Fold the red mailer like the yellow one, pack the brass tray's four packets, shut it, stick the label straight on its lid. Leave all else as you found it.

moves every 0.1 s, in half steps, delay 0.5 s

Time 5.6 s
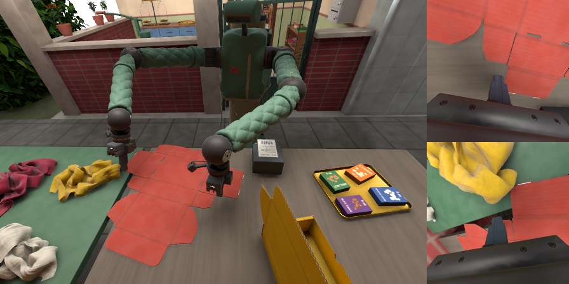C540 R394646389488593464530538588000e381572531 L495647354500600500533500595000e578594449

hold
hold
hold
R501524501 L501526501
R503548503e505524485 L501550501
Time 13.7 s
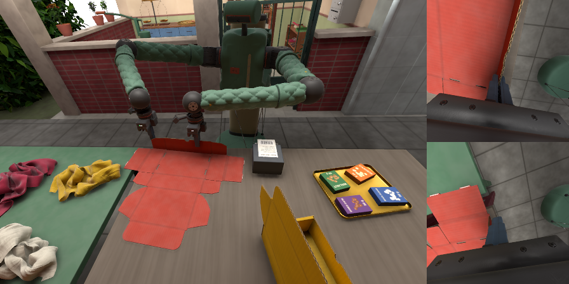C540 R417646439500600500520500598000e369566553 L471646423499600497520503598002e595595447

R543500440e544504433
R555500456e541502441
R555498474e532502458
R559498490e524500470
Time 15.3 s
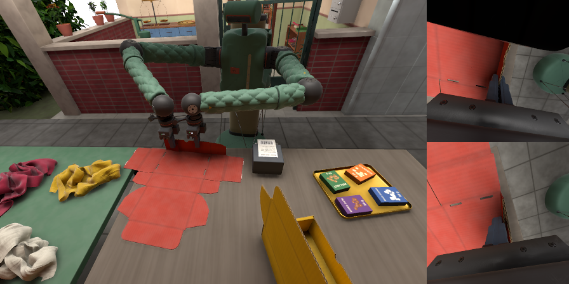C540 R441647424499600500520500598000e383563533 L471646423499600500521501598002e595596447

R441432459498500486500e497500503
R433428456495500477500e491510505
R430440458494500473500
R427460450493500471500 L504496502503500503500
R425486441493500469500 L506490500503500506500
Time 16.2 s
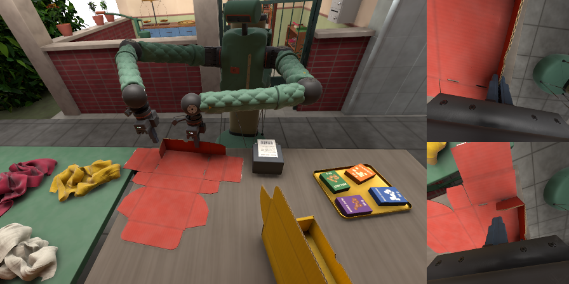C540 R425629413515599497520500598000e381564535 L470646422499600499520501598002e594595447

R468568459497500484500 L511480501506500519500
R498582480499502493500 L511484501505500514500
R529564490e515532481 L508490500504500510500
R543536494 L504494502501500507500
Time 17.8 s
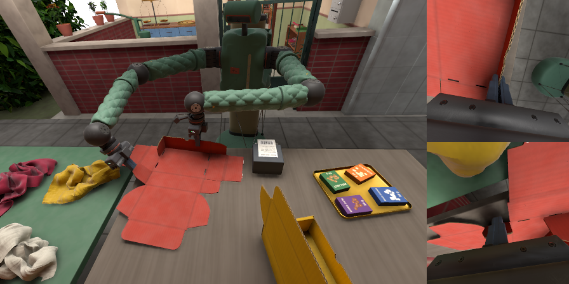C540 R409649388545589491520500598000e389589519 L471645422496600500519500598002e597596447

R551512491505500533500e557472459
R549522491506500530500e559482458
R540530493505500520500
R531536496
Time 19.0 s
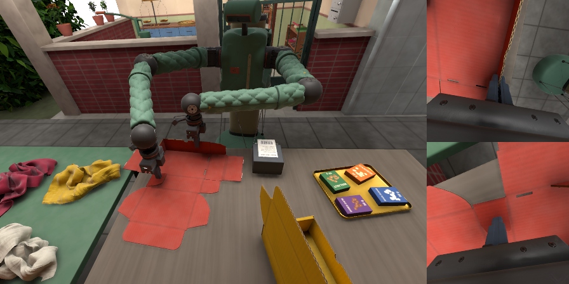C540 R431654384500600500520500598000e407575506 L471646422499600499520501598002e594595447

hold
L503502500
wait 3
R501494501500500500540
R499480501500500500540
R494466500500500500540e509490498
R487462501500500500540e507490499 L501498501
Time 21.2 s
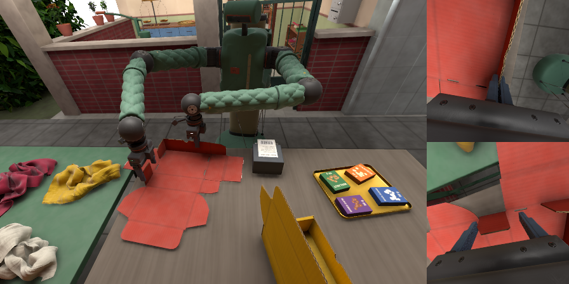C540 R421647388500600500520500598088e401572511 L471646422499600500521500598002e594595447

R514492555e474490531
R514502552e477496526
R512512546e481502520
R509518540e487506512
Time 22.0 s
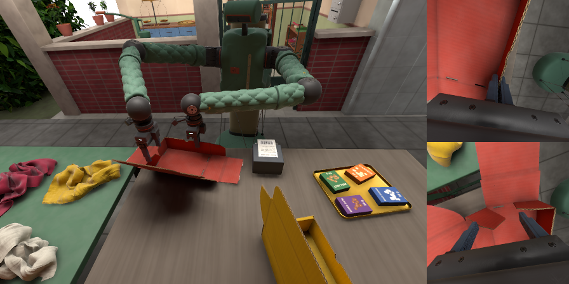C540 R425638407500600499520501598088e388562528 L471646423500600500522500598003e594595447

hold
hold
R487510498509508498500
R478494490509516498500
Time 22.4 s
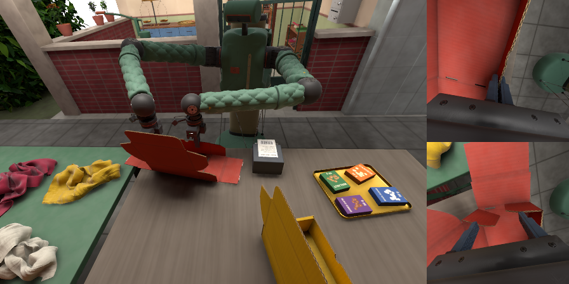C540 R426639412500600497520503598087e386561530 L471646423500600500521500598003e594596447

R476492476508514500500
R485498465506506500500e532506460
R489504458
R489510458
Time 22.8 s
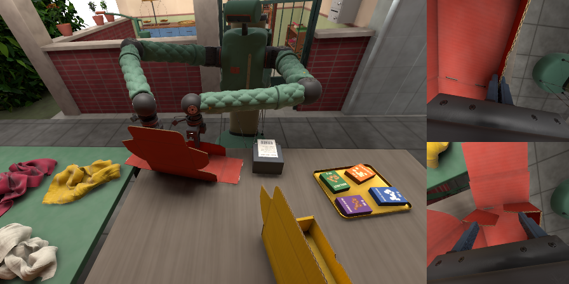C540 R427639412500600496520504598087e385561531 L471646423500600500521500598003e594596447

R489518458
R491524460
R493530463
R493534466e532532458
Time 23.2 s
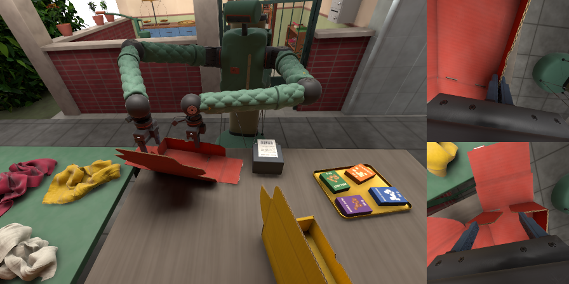C540 R422638406500600499527501596088e389562526 L471646422500600500521500598003e594595447

R493536469e533528459
R493534471
R498520483
hold
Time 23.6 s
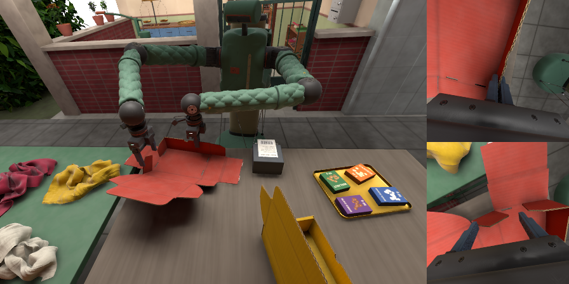C540 R420640398500600499528500596088e393566521 L471646422500600500521500598003e594595447

hold
hold
hold
hold
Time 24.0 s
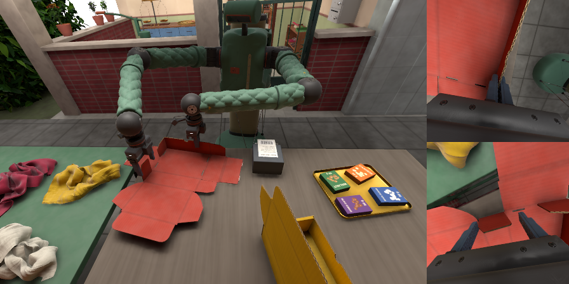C540 R418647391500600500527500596087e398570515 L471646422500600500521500598003e594595447

R517488492500498500500
R531478483500494500500
R532482482500494500500
R518496487500496500500
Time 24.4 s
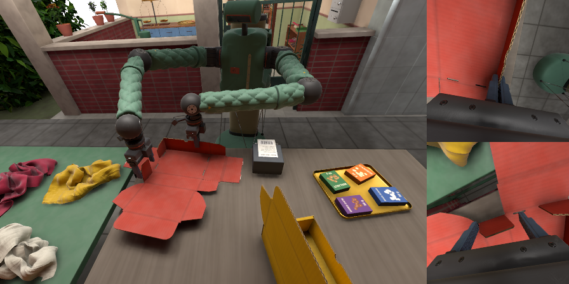C540 R417647390500600500528500596088e398571514 L471646422500600499521501598003e594595447

R493504498
R476504509500498500500
R479500522e488498511
R499494528
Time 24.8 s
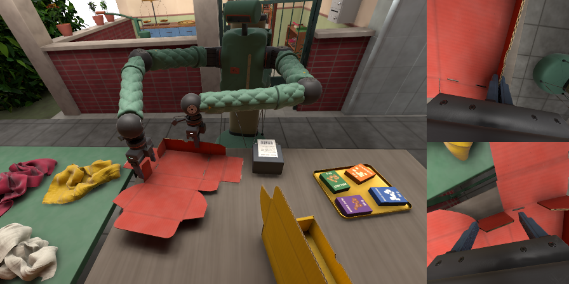C540 R421645388500600500525500597087e402571511 L471646422500600499520501598002e594595447

R509482537
R512476546
R514476555
R516484556e476482530
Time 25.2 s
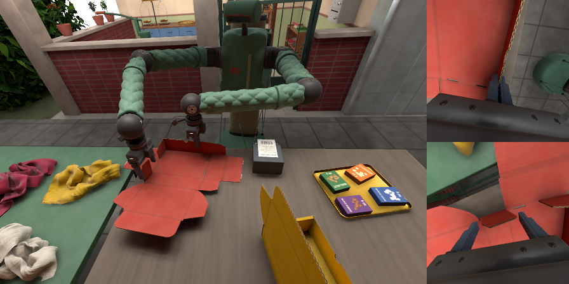C540 R420645388501600500524500597087e401572511 L470646422500600499520501598002e594595447

R514492557503500500500
R516500556
R513506553
R512512546
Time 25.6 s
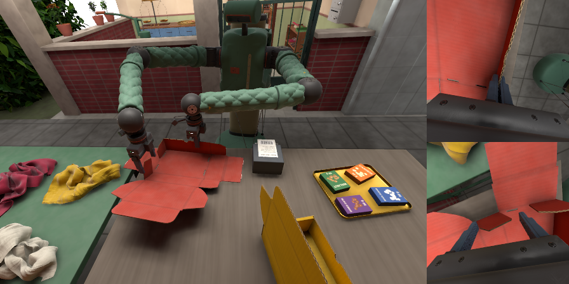C540 R420642394500600499523501597089e396567517 L471646422500600500521501598002e594595447

R511514536e491502511
R509516527
R509518519
R509522516
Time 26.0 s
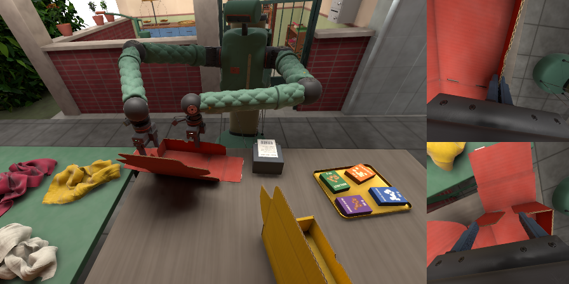C540 R423638405500600498523501597088e389563526 L471646422500600500520500598002e594595447

R508524512
hold
hold
R505524512
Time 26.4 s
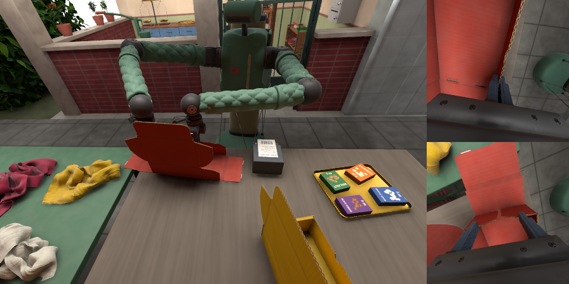C540 R424640412500600499523501597086e386562531 L471646422500600499521501598002e594595447

R506524513 L500498500503498500513
hold
R505524512
hold
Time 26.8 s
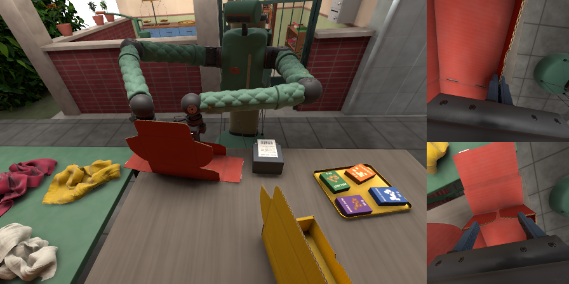C540 R425640413500600499523501597084e385562531 L471646422500600499521501598002e594595447

L500494500
L501470499
L509446498500502500500
L538442506500504500500
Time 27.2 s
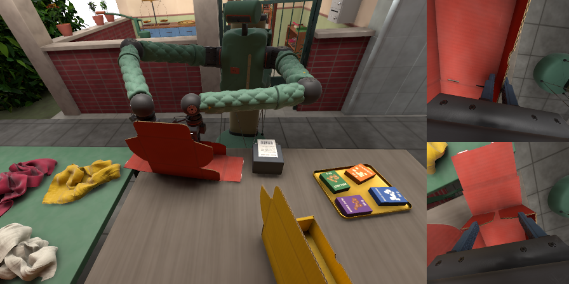C540 R425640414500600500523500597086e385562531 L471646422500600499521501598016e594595447

L570462515e569482499
L593496513e592498500
L599526505500502500484e596518502
L598552489e593532505
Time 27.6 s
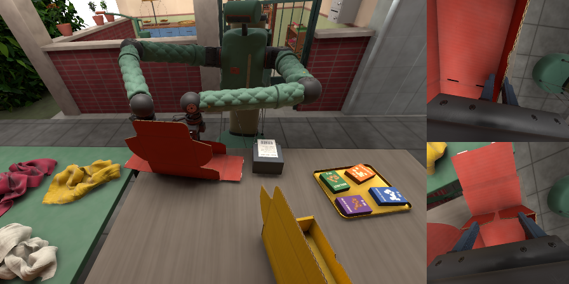C540 R425639414501600500523500597086e385562531 L471641422500600500521500598016e594593447

L586556476
L559554460
L531552445505496490500
L490512441
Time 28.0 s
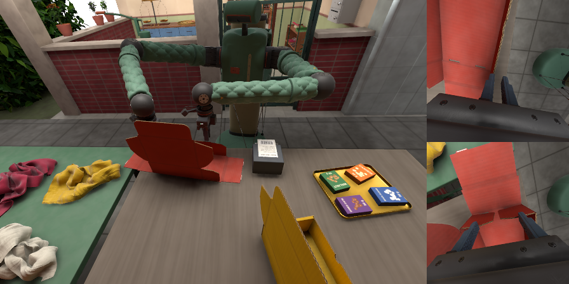C540 R426640414501600501523499597086e385562531 L485638424500600499522501598015e606591447

L472496442
L453498451e432494494
L438500462e420494495
L434500481e428498498
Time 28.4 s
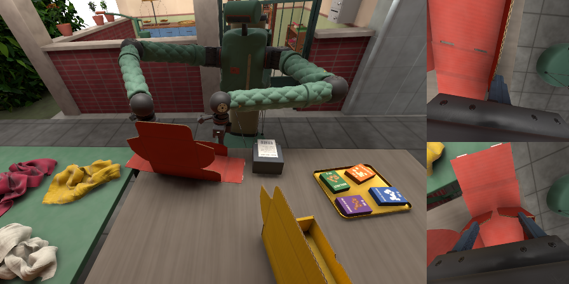C540 R425639415500600500524500597084e385562532 L499647417498600500523501597000e621597448

L438502497e435502500
L443500514
L449502527
L460500536
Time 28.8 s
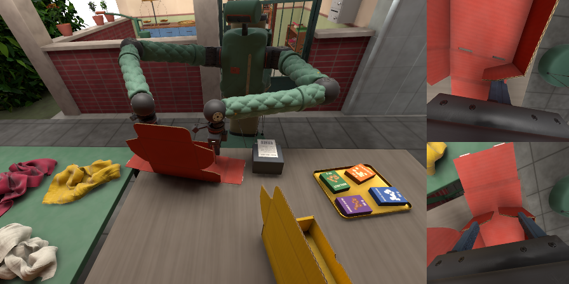C540 R425639414500600499524501597085e384561532 L492647407500600500523500597000e613597447

L470500541
L482500540
L491500532
L499500520
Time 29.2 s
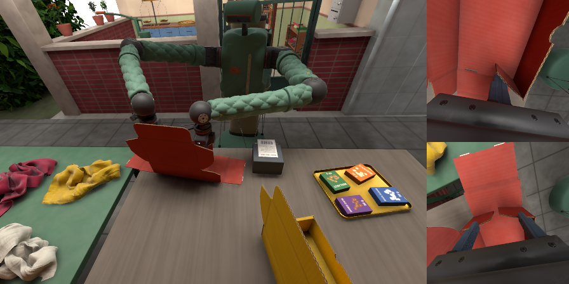C540 R425639414500600499524501597085e385561532 L479647407500600500523500597000e600596447

L500500508
hold
hold
L508484482
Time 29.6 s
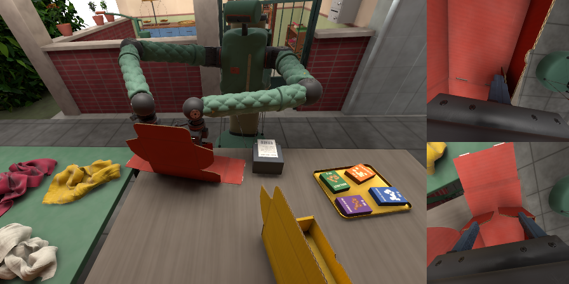C540 R426639414500600499524501597086e384561532 L473647416500600500523500597000e595597447

L517466463501500504500e511484501
L535452449503500516500e543488499
L551450446506500527500
L562456441509500537500
L565468441509500543500
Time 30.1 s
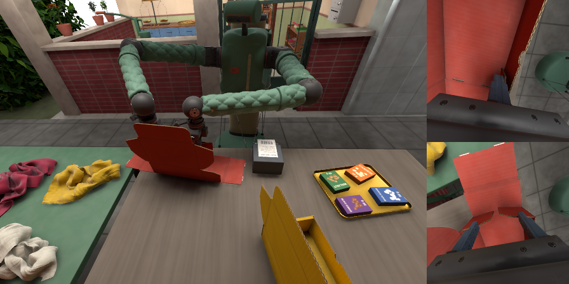C540 R426639414500600499524501597086e384561532 L473647417500600500523500597000e595597447

L566486432511500544500
L557502429509500540500e570556509
L555516421509500537500e556558511
L547522417507500534500e531554507
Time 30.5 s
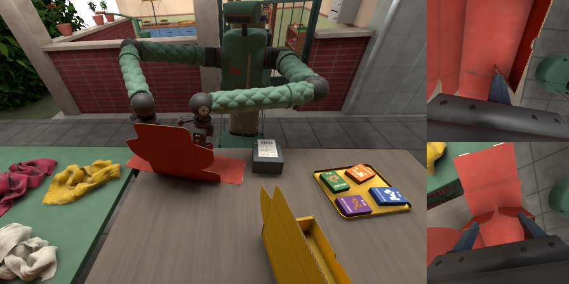C540 R426639414500600499524501597086e385562532 L481636406487599503522500597000e608596447

L521524410505500523500e489538502
L494524411502500511500
L462544443501500504500
L450562483499498501500
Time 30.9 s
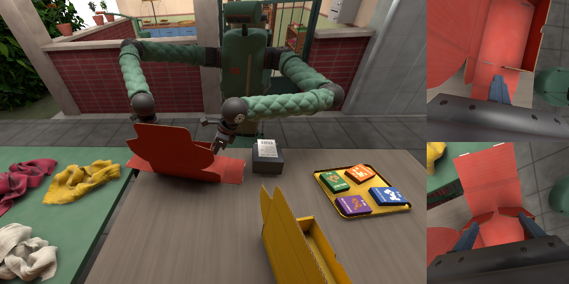C540 R426639415500600499524501597086e384562532 L492634394461592509523500597000e622605448

L465546518492494500500
L494516538483488499500
L505500550473482503500e576498509
L499498555466480501500
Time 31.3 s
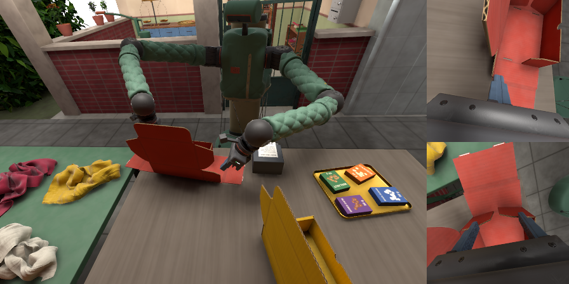C540 R426639414500600499524501597086e384561532 L497639373445583513523500597000e618614448

L487498557458480489500
L476498557459482475500
L462496551464488463500
L454498542472494455500
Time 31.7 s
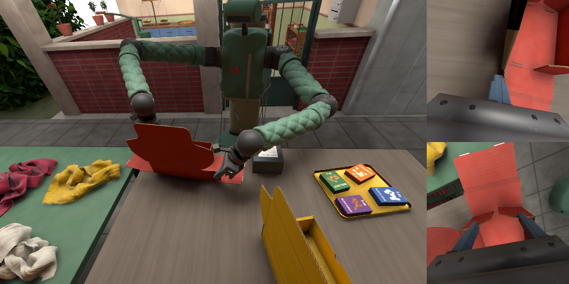C540 R426639414500600499523501597085e384561532 L492646376445583506519505598000e620617449

L450498529474496451500
L451500517475498452500e389436490
L449500506477498469500
L448498496481498485500
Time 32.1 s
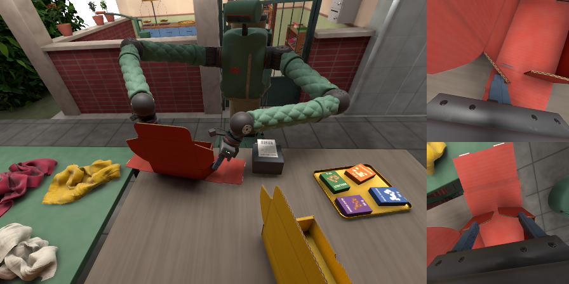C540 R426639415500600499523501597086e384561532 L489646387452584475507532595000e630611450

L453500484487500495500
L460500477492500500500
L470500473
L479500476
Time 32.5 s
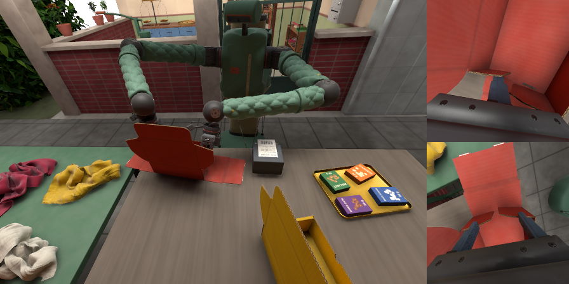C540 R426639414500600499523501597086e385562532 L479646393482588456516547587000e611598447

L491500487
L501498499500502500500
L516484518507512493500
L528468531514526482530e523470501
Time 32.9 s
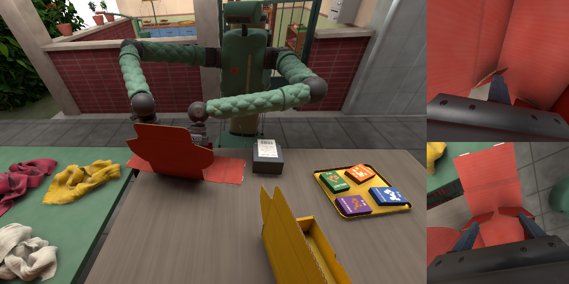C540 R426639414500600499523501597086e385562532 L470645390488584447519554582000e599595447

L535462536513540475500
L531468534510552472500
L527478530506558471500
L523480525503560473500
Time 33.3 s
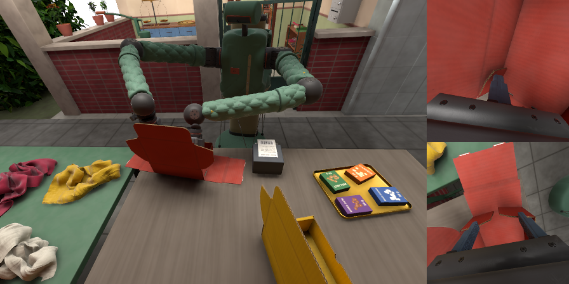C540 R426639414500600499523501597086e385562532 L466645387488584447519554582000e595595447

L520486522500560473500e518478502
L520486519500560473500e513476502
L520486519500560473500e510478502
L520488519501560475500e510484502
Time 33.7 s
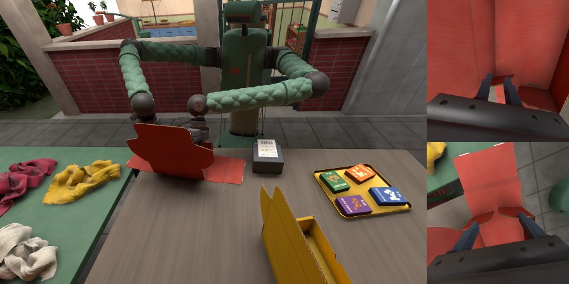C540 R426639414500600499523501597086e384562532 L473639394489590457549542576030e601589447

L519494518500560476500e510488502
L518502514500560476500e510492502
L517524506501560475500
L514546498502556479500
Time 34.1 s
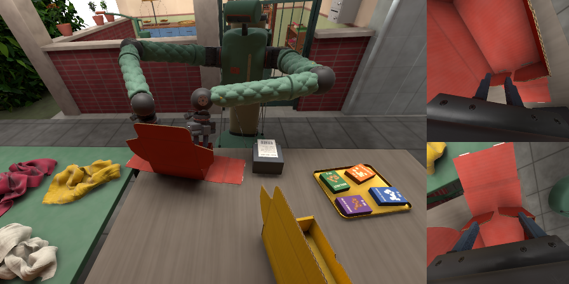C540 R426639414500600499523501597086e384561532 L477634399490592463587526542030e606582448

L506566489502536487500
L501572480500516494500
L495570480500506497500e486534496
L498558483500502500470
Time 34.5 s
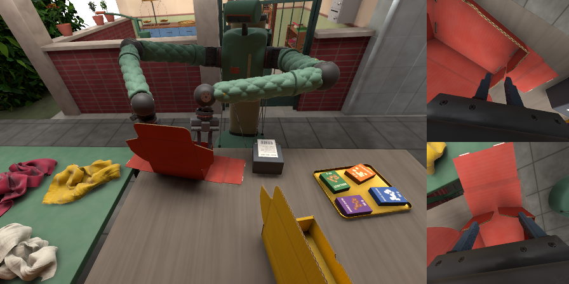C540 R426639414500600499523501597086e384562532 L481633402491594466599511506030e608580448

L499532490500500500500
hold
L499500501
hold
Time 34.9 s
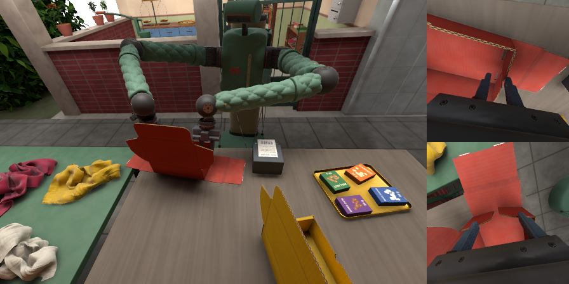C540 R426639414500600499523501597086e384561532 L482647400493595470597500477030e607587448

hold
hold
hold
R504528499503500500488 L504504499
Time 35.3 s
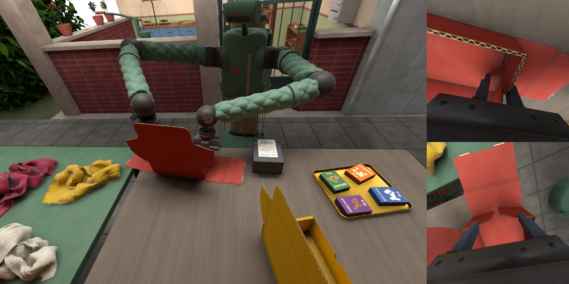C540 R426639414500600499523501597086e384561532 L482653398493595470597500477024e606589447

R507528496503502500500 L507508499499502499500
R509528495 L510512496
R507528493 L507512496499502501500
L506512497
